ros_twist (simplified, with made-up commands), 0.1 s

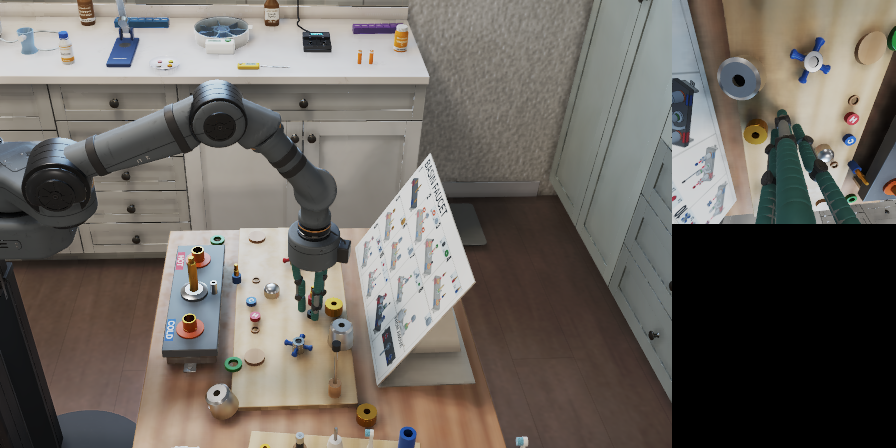R 609 -60 37, -1 0 -100, -72 -69 0, 26. Base. Camera 532 -1168 1093, 9 79 -60, 100 -8 4

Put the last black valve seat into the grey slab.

twist: {linear: {x: 0.000, y: 0.000, z: 0.000}, angular: {x: 0.00, y: 0.00, z: 0.00}}
gripper: {position: 0.026}
cmd_vel: {linear: {x: 0.000, y: 0.000}, angular: {z: 0.00}}
